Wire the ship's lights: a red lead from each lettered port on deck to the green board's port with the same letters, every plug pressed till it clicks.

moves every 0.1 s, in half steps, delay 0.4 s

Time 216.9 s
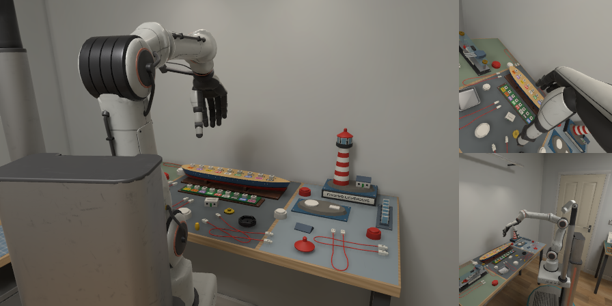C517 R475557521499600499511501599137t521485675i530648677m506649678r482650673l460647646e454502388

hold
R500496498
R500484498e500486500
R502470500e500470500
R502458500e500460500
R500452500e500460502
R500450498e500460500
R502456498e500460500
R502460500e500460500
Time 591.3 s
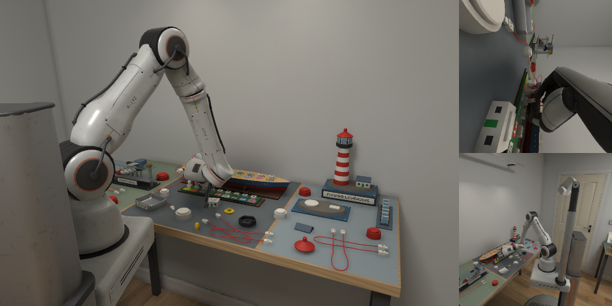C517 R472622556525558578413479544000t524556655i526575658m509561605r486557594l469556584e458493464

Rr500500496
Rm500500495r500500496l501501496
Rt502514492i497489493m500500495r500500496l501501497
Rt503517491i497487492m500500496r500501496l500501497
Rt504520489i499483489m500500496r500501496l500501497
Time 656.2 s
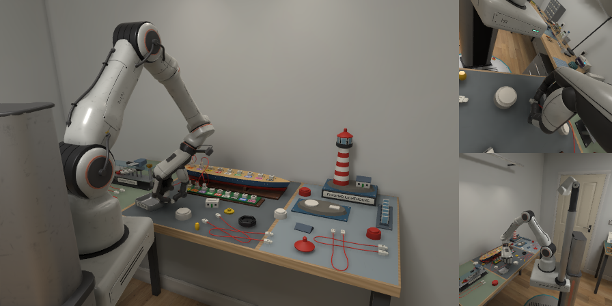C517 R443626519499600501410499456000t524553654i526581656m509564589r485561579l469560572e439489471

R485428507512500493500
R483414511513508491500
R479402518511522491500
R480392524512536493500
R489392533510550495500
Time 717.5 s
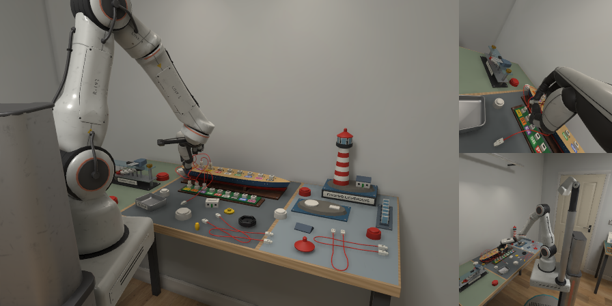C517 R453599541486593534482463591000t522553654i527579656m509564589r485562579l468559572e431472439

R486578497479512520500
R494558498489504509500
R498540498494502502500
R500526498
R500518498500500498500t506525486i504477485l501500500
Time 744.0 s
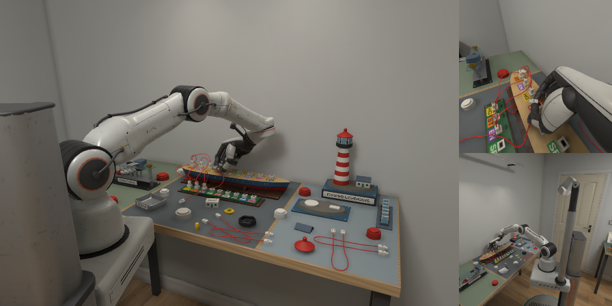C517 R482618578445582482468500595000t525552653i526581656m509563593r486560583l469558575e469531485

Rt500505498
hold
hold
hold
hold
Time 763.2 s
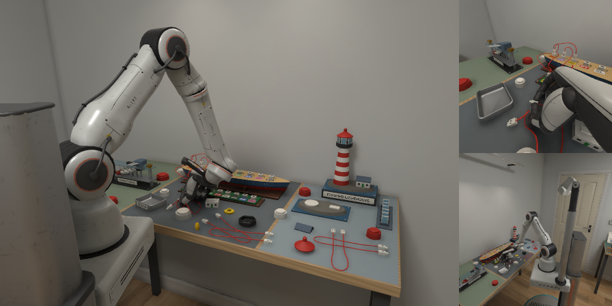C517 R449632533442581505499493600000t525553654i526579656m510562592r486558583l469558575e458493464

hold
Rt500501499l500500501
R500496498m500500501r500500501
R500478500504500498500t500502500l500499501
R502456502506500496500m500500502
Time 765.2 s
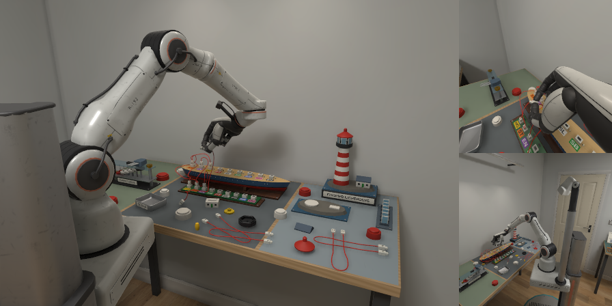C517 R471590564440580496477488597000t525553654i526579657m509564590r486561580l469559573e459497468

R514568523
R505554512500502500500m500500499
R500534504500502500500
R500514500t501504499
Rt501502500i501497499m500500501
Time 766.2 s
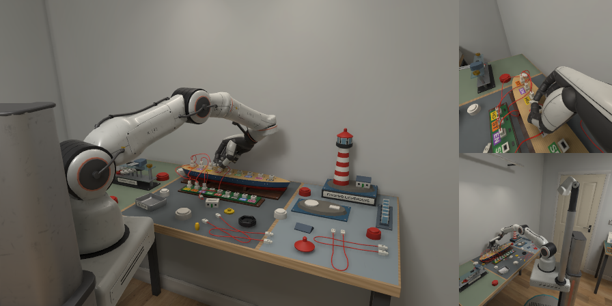C517 R482613578442580481469500595000t525553654i526579657m509564589r486561579l468559572e470532485

hold
R498502498
R500508498500498500500
R500512496
R498510498
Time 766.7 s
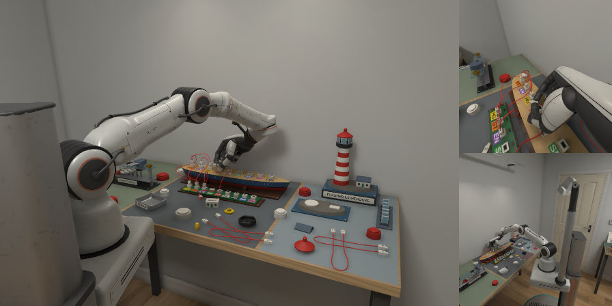C517 R482613578443580481469500595000t525553654i526580657m509563594r486559583l469557576e470532485

R498506498
R498506498
R500508498
R498510498i500497499
R498508498497500508500t500503499m500500499l500501500
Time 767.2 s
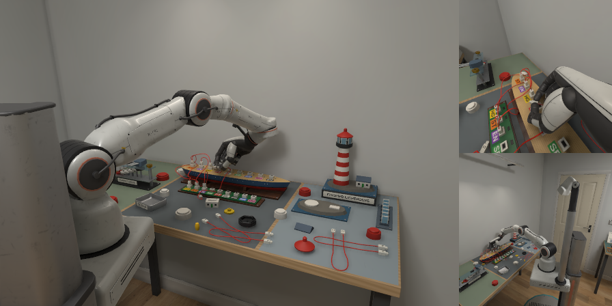C517 R482616578443580481468500595000t525553654i526580657m509563594r486559583l469557576e470534485

R498504498494500521500i501496498m500501498r499501498l500501498
R500504496494500521500t501504499i501495498m500501497r499501497
Rm500501497r500501497l500501498
R498500496t500505498r500501498
Rl500501499
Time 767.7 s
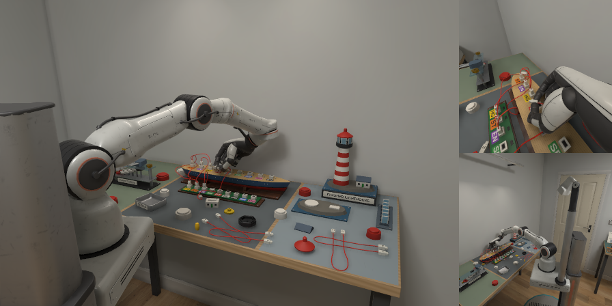C517 R482617578439577480468500595000t526553654i526579656m509563593r486559583l469558576e471537486

Ri501495498m500500499
Rt501512495i502489494m500499502r500500501l501499501
Rt503520490i504481489
Rt503524487i505477486m500500501
Rt503524487i505477486m500501499r500500499l501501499
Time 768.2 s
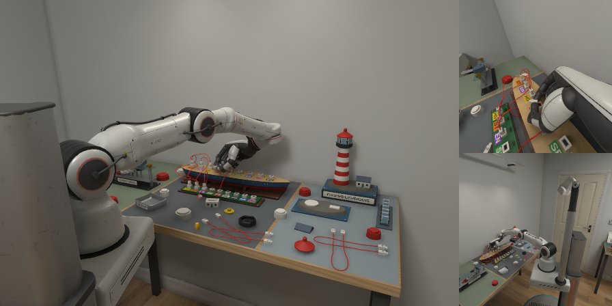C517 R482617578435572478468500595000t526553654i526579656m510564590r486561580l468559573e473547486

Rm500501498
Rr500501498
R498498496i505477485
R498494496
R498486498
R498476498t503520489i504480488m500500499r499501499l500500499
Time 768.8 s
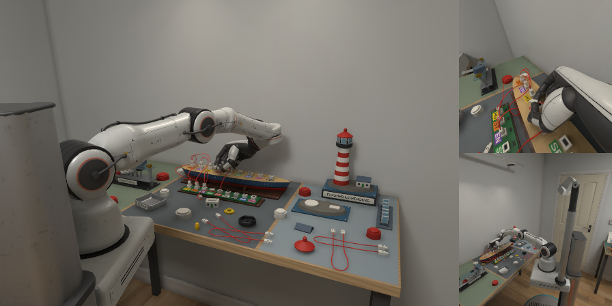C517 R482617578434572478468500595000t526555654i526578656m510564590r486561580l469559573e473547486

R500460498t502516492i503484491m500501497r499501497l499501498
R502444498502500498500t501511495i502488494
R504428496509492489500t501510495i502489494m500500499r500500499
R504418494516480479500m500500501r500500501l501499501
R498412494522468470500t502513494i503487493
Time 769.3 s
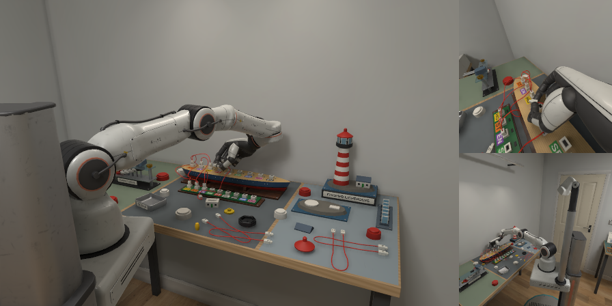C517 R481614578434572478468500595000t526555654i526578656m510564589r486562579l469560572e472545486

R493420492523460466500t502516492i503484491m500500501
R487432487521454466500t503518490i503482489l501500501
R484438481519450466500t503521489i502480487m500499501
R480444475515448467500t503523487i502478485
R478452472514446469500t504524486i505477485
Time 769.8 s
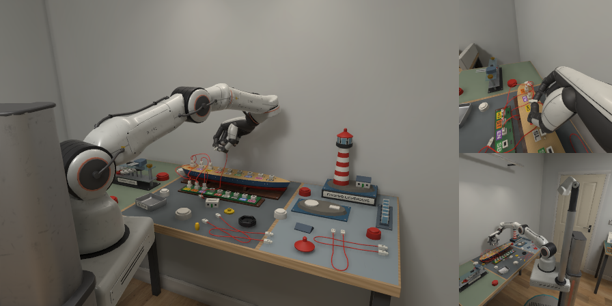C517 R483594577452585479451494587000t526554654i528578656m510565588r485562579l468560571e470531485

R476456472510444473500
R476458470508442475500
R475462468504442476500
R473462466502440478500
R475464466500440480500
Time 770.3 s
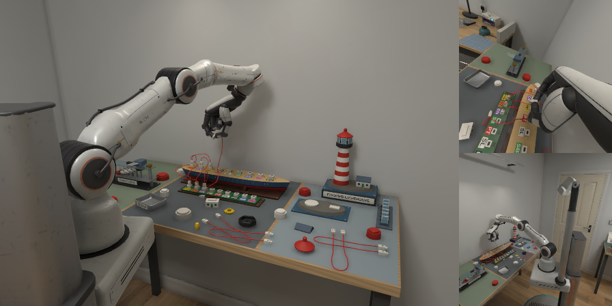C517 R481580572492598482415503553000t526555654i526578656m510564589r485562579l468560572e460518485

R477464466499440482500
R477464466497438484500
R477464464495438486500
R477462462493440487500
R477460460489440489500
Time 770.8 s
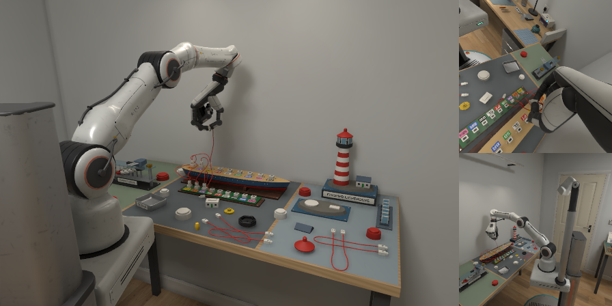C517 R477569565521597491402522501000t526555654i526578656m510564589r485562579l468560572e449506484

R475456458487440491500
R477452458485440491500
R470436452487442491500
R462420445491448491500
R459408435495464492500
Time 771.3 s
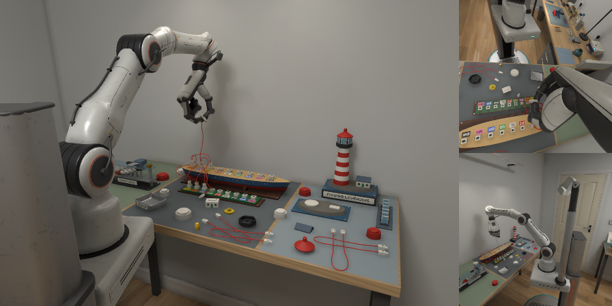C517 R472558556535594505422532445000t526555654i526578656m510564589r485562579l468560572e438495479

R458406429504484496500
R466422422506496500500
R473444412
R483466413
R492482422496504502500
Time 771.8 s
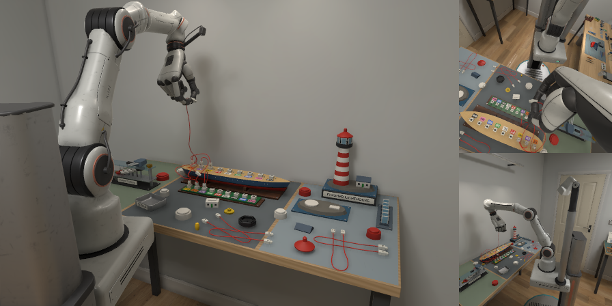C517 R463537543538591517458533415000t526555654i526578656m510564589r485562579l468560572e425481465

R495490436
R496494450496504502500
R498498470
R501500488496504500500
Rt504522487i504479487
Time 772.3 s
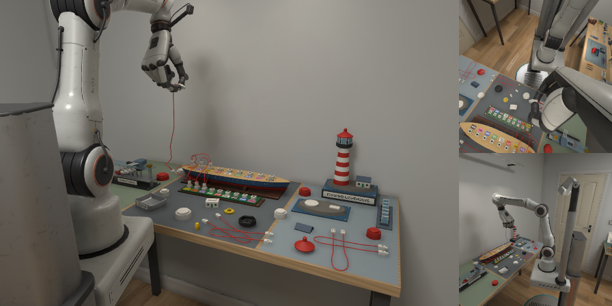C517 R457525522538590521460536416000t526555654i526578656m510564589r485562579l468560572e419471441

Rt503518490i503483490m500501498r500500499l500500499
Rt503514493i502487493m500501497r500501498l500501498
Rt502511495i500490494m500501498
Rm500500501r499500500l501500500
Ri502490495r500499501l501499501
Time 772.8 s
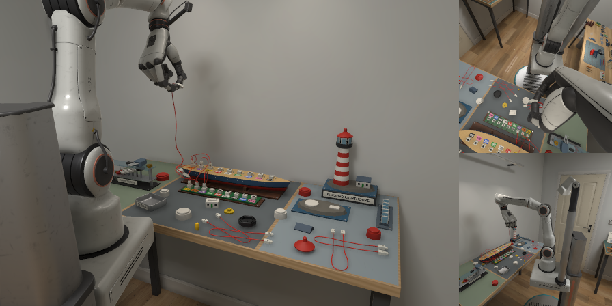C517 R456524517538590518458535416000t526555654i527578656m510564589r485562579l468560572e418469435

hold
hold
hold
hold
hold
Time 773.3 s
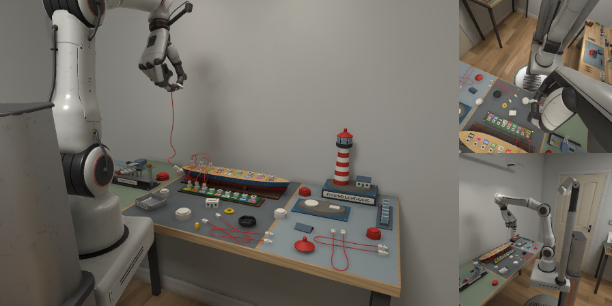C517 R456524517538591518458534416000t526554654i526579656m510565588r486561578l468560571e418470436

hold
hold
hold
hold
hold
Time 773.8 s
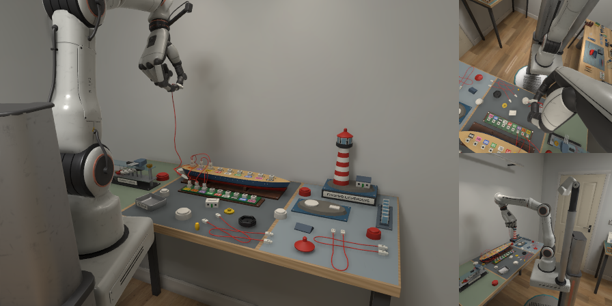C517 R456524517538591518458534416000t526554654i526579656m510565588r486561578l468560571e418470436

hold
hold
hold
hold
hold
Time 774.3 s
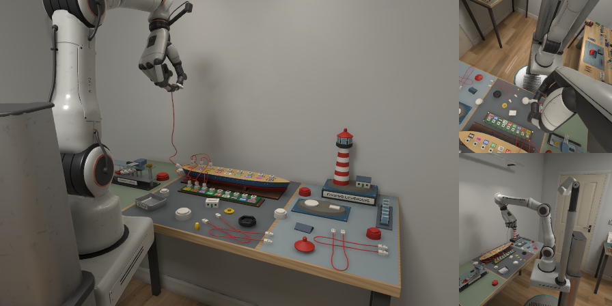C517 R456524517538591518458534416000t526554654i526579656m510565588r486561578l468560571e418470436

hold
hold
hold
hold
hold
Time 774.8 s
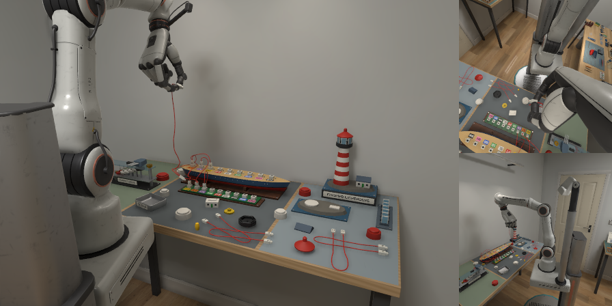C517 R456524517538591518458534416000t526554654i526579656m510565588r486561578l468560571e418470436

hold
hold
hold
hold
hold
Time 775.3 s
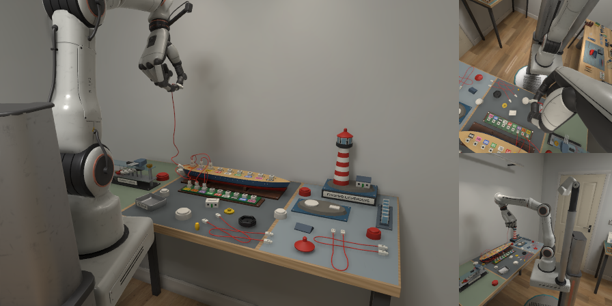C517 R456524517538591518458534416000t526554654i526579656m510565588r486561578l468560571e418470436

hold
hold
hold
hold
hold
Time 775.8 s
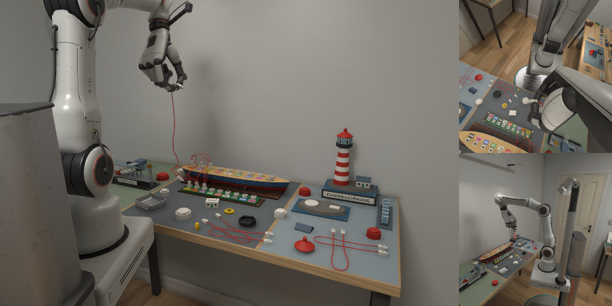C517 R456524517538591518458534416000t526554654i526579656m510565588r486561578l468560571e418470436

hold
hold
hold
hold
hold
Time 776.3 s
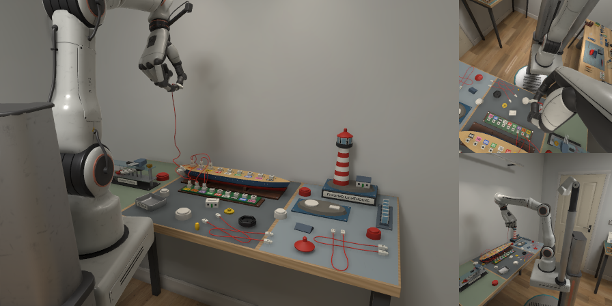C517 R456524517538591518458534416000t526554654i526579656m510565588r486561578l468560571e418470436

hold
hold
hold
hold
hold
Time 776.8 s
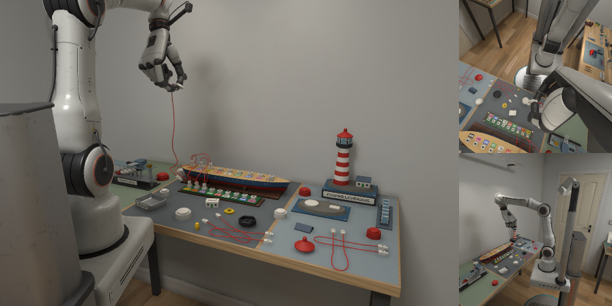C517 R456524517538591518458534416000t526554654i526579656m510565588r486561578l468560571e418470436

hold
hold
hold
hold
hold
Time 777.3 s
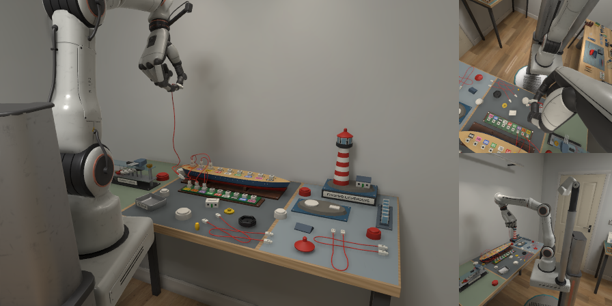C517 R456524517538591518458534416000t526554654i526579656m510565588r486561578l468560571e418470436

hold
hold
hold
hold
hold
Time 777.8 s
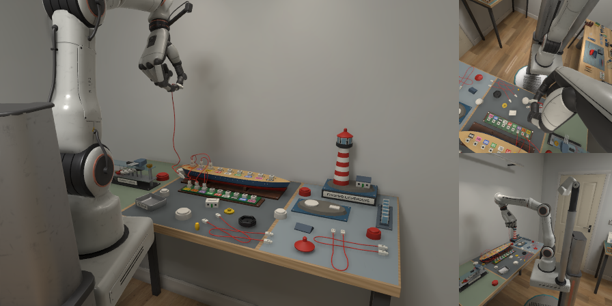C517 R456524517538591518458534416000t526554654i526579656m510565588r486561578l468560571e418470436

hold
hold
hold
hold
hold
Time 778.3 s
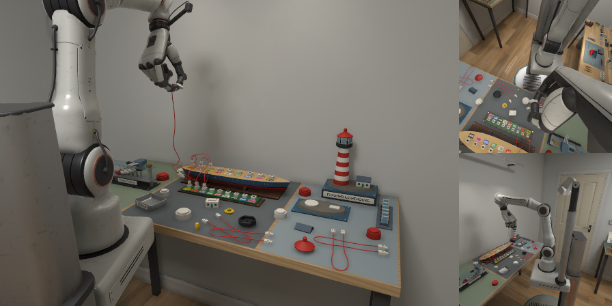C517 R456524517538591518458534416000t526554654i526579656m510565588r486561578l468560571e418470436

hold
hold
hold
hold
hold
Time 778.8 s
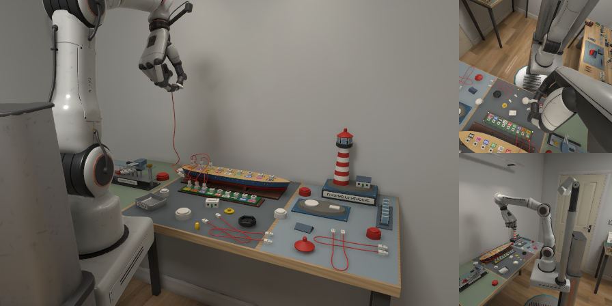C517 R456524517538591518458534416000t526554654i526579656m510565588r486561578l468560571e418470436

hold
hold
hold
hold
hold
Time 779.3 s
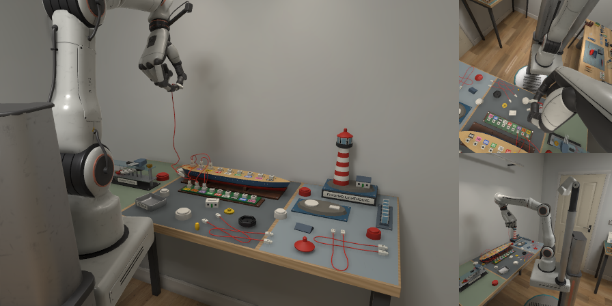C517 R456524517538591518458534416000t526554654i526579656m510565588r486561578l468560571e418470436

R498510498500486500500
R498520500500470500500
R502530506500466500500t502513494i502487493m500499501r500500501l501500501
R507538512500468500500t502516492i503484491
R502554506500480500500t503519490i504482489
R496564494t503521489i504480488
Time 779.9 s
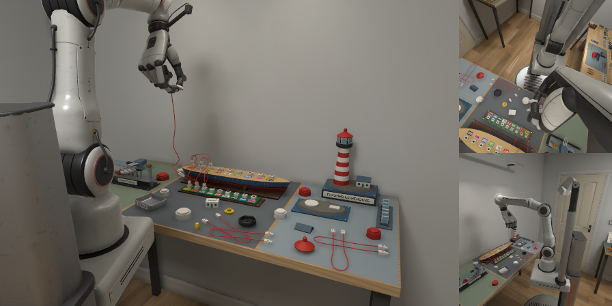C517 R456526517537591520464534413000t526554654i526579656m510565588r486561578l468560571e418469435

R500558496t504523487i505478486
R510546503t504524486i505477485
R525544512
R538546519
R544552525
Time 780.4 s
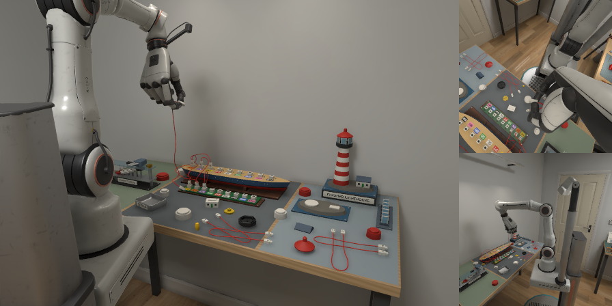C517 R456540518532591527481534408000t526555654i526578656m510564589r486561579l468560572e417469432

R542560529
R530558530496500502500
R517556533492500507500
R513558535491504517500
R515562537490506527500
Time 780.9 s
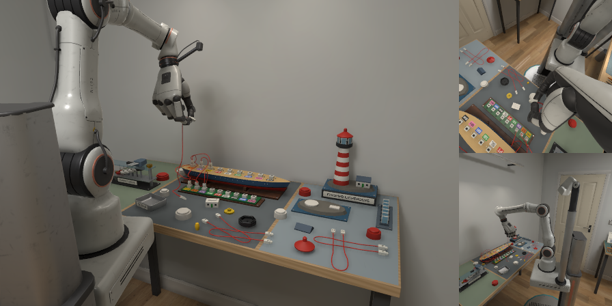C517 R465554523532591526480534408000t526555654i526578656m510564589r486561579l468560572e419470438

R519560537493506533500
R519558533495506537500
R516554527499506538500
R514552525501506538500
R514550523503504540500
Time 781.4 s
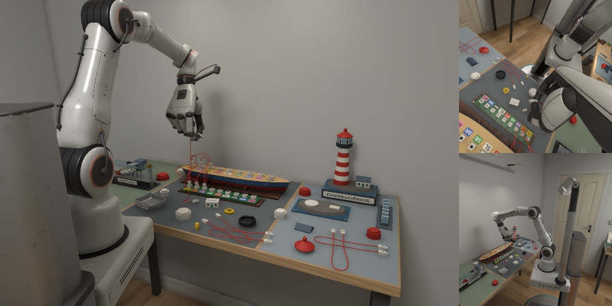C517 R469572533517597517473522406000t526555654i526578656m510564589r486561579l468560572e427477457

R516550523507502542500
R516552521509502539500
R514554521509500539500
R514556521513500537500
R514560523515500535500
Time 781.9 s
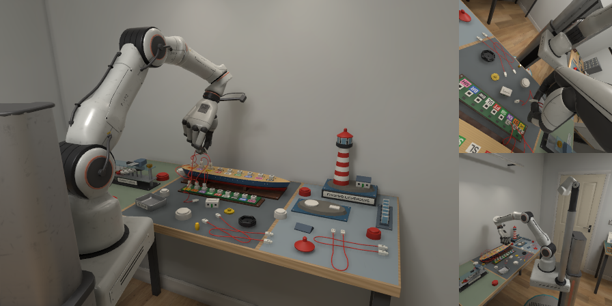C517 R471587541481597516462508408000t526555654i526578656m510564589r486561579l468560572e442492473

R512566521515500533500
R510572519512500529500
R505570512510500519500
R502562506505500512500
R500548502500500506500
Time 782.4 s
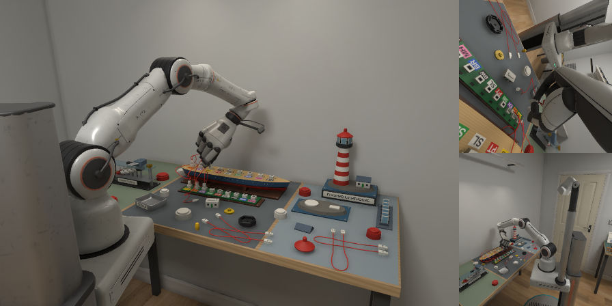C517 R474602548448582525460503408000t526555654i526578656m510564589r486561579l468560572e458511482

R500534500t504523487i505479487
R500516500t503520489i504481489r499500499
Rt502516492i503485492m500501499r499501499l500500499
Rt502515492
Rt502511495i502489495r500501499
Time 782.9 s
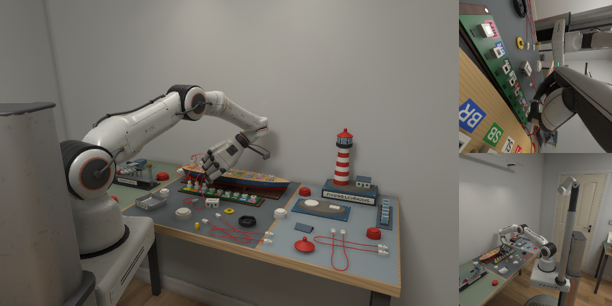C517 R474619550436571528460501408000t526555654i526578656m510564589r486561579l468560572e466530487

Ri502490495l501500500
Rm500500501
Ri502489494r500499500l501500501
hold
hold
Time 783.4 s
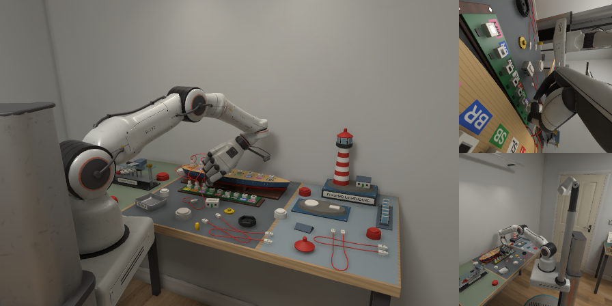C517 R475620550437572529460501408000t526554654i526579657m510565588r485562578l468560571e466531487

hold
hold
hold
hold
hold
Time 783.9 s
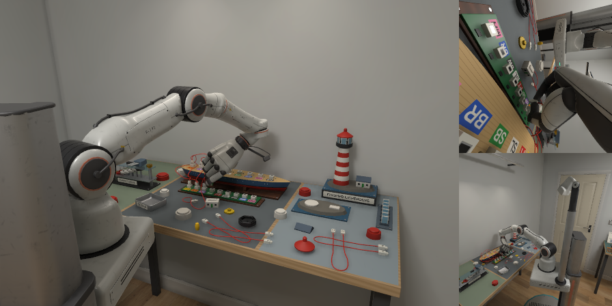C517 R475620550437572529460501408000t526554654i526579657m510565589r486561579l468560572e466531487

hold
hold
hold
hold
R500506498500500504500
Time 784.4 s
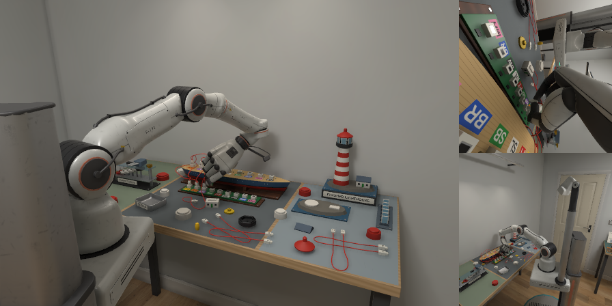C517 R475620550437572529460501408000t526554654i526579657m510565589r486561579l468560572e466531487

R502512500503500508500
R502514500503500508500t502512494i503488493
R500510500502500506500t501511495i502489494
R498508498
R498506498
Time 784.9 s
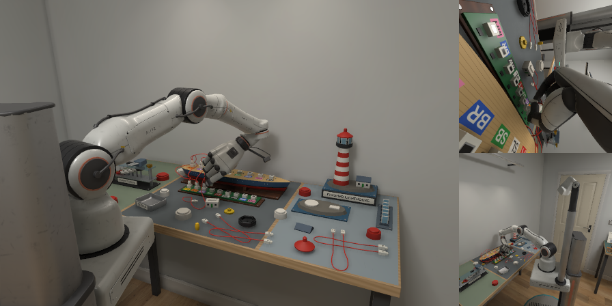C517 R475621550435571529460501408000t526554654i526579657m510565589r486561579l468560572e467532487

R500504498
R502502498
R500502498t502512494i502488494
R496502498t503515492i503486492
Rt503517491i503483490
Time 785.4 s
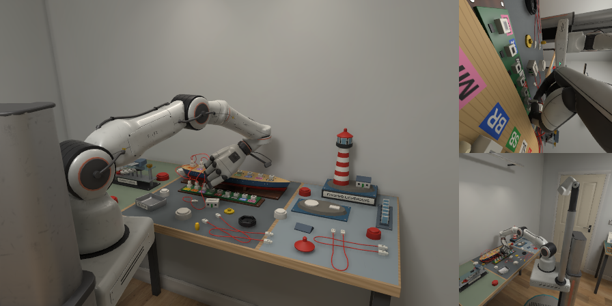C517 R475623551433568530460501408000t526554654i526579656m510565589r486561579l468560572e468537488

R498502498t503520490i504481489
Rt503521488i501478486
R500502500t504524486i499476483
Ri504476484
hold
